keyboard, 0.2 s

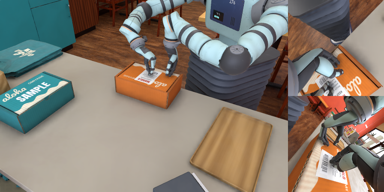R 35 480 808, 10 97 -22, 64 -23 -73, 0, tips 10 38 102, 20 40 105, 2 43 106. L 110 475 793, -30 77 -56, -36 -64 -68, 15, tips 13 -24 105, 17 -53 105, 4 -51 104. Base. Camera 1373, 1 60 80, 100 -1 0

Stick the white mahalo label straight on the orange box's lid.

R> d9 f1 w18 L> z4 index 1 -2 1 middle 0 -1 0
